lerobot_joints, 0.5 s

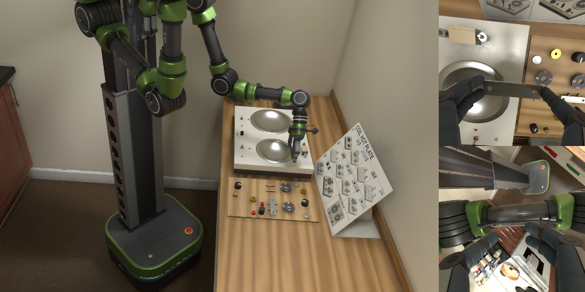R joints -1 61 119 -1 112 1, 304 -214 1597, -47 -1 -88, 88 0 -47, 40, tips 0 -29 145, 12 28 146, -12 28 146. L joints 24 15 83 38 -83 111, 571 365 1001, 0 -1 -100, 71 -71 1, 83, tips 0 51 145, 12 -49 146, -12 -49 146. Torso joints 825. Base. Camera 1270 -823 2049, -55 57 -62, 68 73 6
{"right_j1.pos": -1.2, "right_j2.pos": 61.3, "right_j3.pos": 118.5, "right_j4.pos": -0.8, "right_j5.pos": 112.4, "right_j6.pos": 0.6, "right_grip.pos": 32, "right_thumb_x.pos": 0.0, "right_thumb_y.pos": -29.1, "right_thumb_z.pos": 145.4, "right_index_x.pos": 11.5, "right_index_y.pos": 27.9, "right_index_z.pos": 146.3, "right_middle_x.pos": -11.5, "right_middle_y.pos": 27.9, "right_middle_z.pos": 146.3, "left_j1.pos": 24.1, "left_j2.pos": 15.1, "left_j3.pos": 82.9, "left_j4.pos": 37.8, "left_j5.pos": -83.0, "left_j6.pos": 111.1, "left_grip.pos": 66, "left_thumb_x.pos": 0.0, "left_thumb_y.pos": 51.2, "left_thumb_z.pos": 145.2, "left_index_x.pos": 11.5, "left_index_y.pos": -48.9, "left_index_z.pos": 146.2, "left_middle_x.pos": -11.5, "left_middle_y.pos": -48.9, "left_middle_z.pos": 146.1, "t1.pos": 824.9, "forward.pos": 0.0, "left.pos": 0.0, "turn_left.pos": 0.0}

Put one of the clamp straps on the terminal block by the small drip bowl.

{"right_j1.pos": -1.2, "right_j2.pos": 61.3, "right_j3.pos": 118.6, "right_j4.pos": -0.8, "right_j5.pos": 112.3, "right_j6.pos": 0.6, "right_grip.pos": 32, "right_thumb_x.pos": 0.0, "right_thumb_y.pos": -28.7, "right_thumb_z.pos": 145.5, "right_index_x.pos": 11.5, "right_index_y.pos": 28.2, "right_index_z.pos": 146.4, "right_middle_x.pos": -11.5, "right_middle_y.pos": 28.2, "right_middle_z.pos": 146.4, "left_j1.pos": 35.9, "left_j2.pos": 23.2, "left_j3.pos": 69.7, "left_j4.pos": 39.9, "left_j5.pos": -86.7, "left_j6.pos": 98.7, "left_grip.pos": 54, "left_thumb_x.pos": 0.0, "left_thumb_y.pos": 38.3, "left_thumb_z.pos": 145.2, "left_index_x.pos": 11.5, "left_index_y.pos": -37.5, "left_index_z.pos": 146.1, "left_middle_x.pos": -11.5, "left_middle_y.pos": -37.5, "left_middle_z.pos": 146.0, "t1.pos": 824.9, "forward.pos": 0.2, "left.pos": -0.1, "turn_left.pos": 0.0}
